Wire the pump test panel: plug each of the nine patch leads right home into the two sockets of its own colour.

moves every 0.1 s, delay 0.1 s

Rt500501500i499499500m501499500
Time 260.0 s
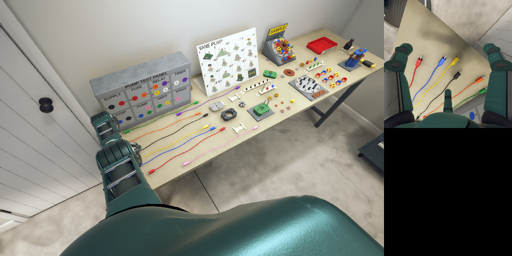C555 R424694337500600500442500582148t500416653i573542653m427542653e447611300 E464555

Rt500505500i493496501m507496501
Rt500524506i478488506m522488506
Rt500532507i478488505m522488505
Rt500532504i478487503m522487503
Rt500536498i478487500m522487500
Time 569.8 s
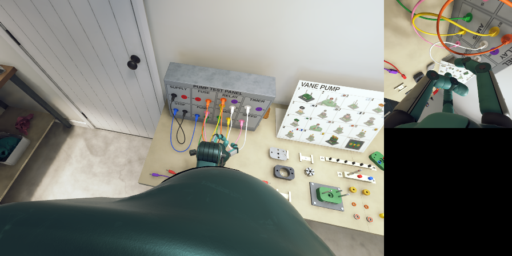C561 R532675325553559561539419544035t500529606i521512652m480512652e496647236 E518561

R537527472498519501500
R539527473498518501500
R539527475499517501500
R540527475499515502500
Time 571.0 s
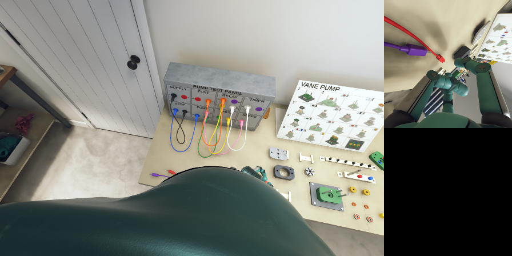C561 R573706297573564523561423520034t500529606i521512652m480512652e494647241 E518561

R501504499
R500502500
hold
hold
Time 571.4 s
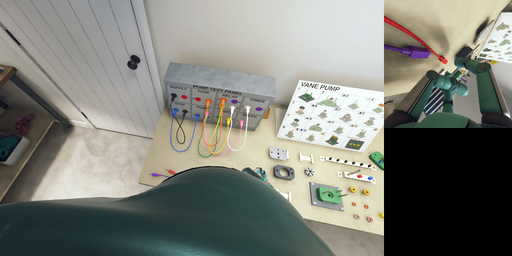C561 R573708296573564523561423519034t500529607i521512652m480512652e495647241 E518561

hold
R500502500500501500500
R501505500500502500500
R501508500500503500500
R501511499500503501500
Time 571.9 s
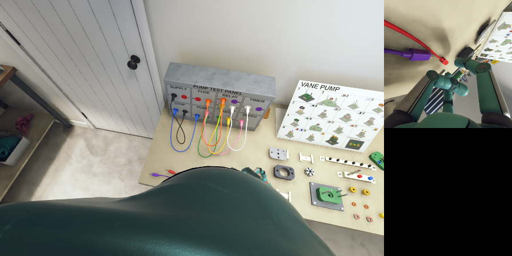C561 R574709296574564521561423518035t500529606i521512652m480512652e495647242 E518561

R501512499499502501500
R501511500
R500508500500501500500
R499505500
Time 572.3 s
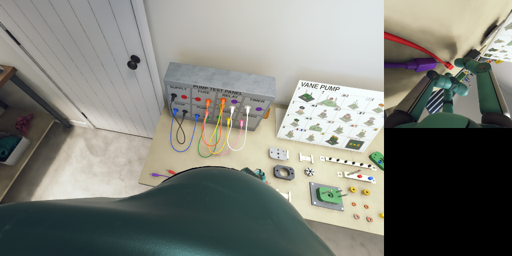C561 R574714296574565519563424517034t500529607i521512652m480512652e497647243 E518561

R500502500
R500501500
hold
hold
Ri489494499m513493498
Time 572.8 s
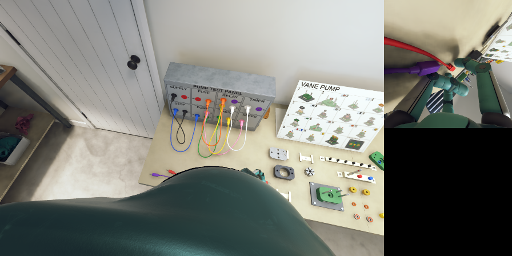C561 R574715296574565519563424516034t500529607i521512652m480512652e497647243 E518561

Ri482490491m518489490
Ri482489490m518489490
Ri482490488m518490488
Ri483490488m517490488
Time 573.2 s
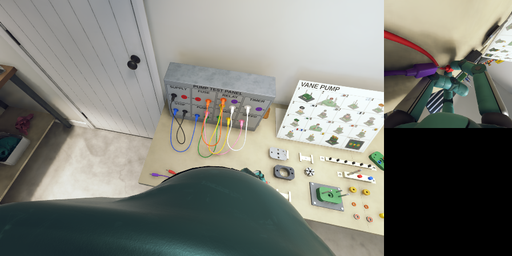C561 R574715296574565519563424516021t500529606i512507649m488507650e497647243 E518561

Rt500501500i483490488
Rt500500498
Rt500499495
Rt500497498m518490488
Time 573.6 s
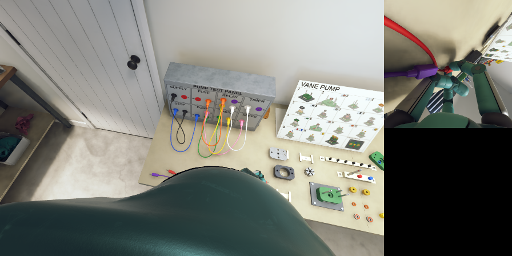C561 R574715296574565519563424516021t500530606i511506648m488507650e497647243 E518561

Rt500496499i484491489
hold
hold
hold
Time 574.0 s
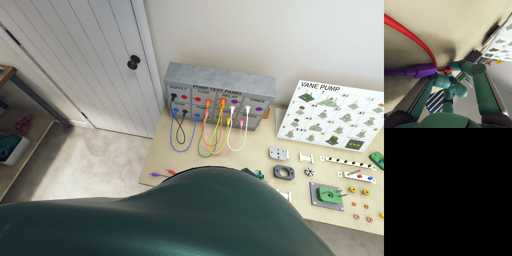C561 R574715296574565519563424516018t500526603i511506648m488507650e497647243 E518561

hold
Rt500503500
hold
hold
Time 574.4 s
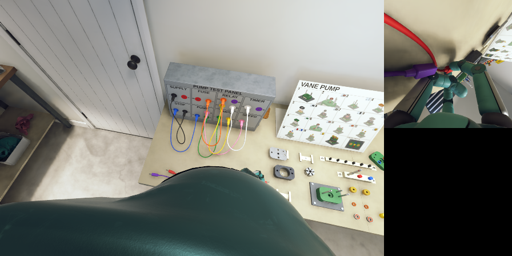C561 R574715296574565519563424516018t500526603i511506648m488507650e497647243 E518561

Rt500501501
Rt500501501
R500499500t500501502
R499495500500499500500
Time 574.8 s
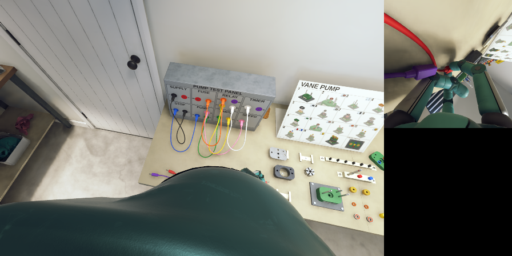C561 R574715296574565519563424516020t500528604i511506648m488507650e497647243 E518561

R499488502500498499500
R497478505501496498500
R493469509501492497500
R489460513501488496500
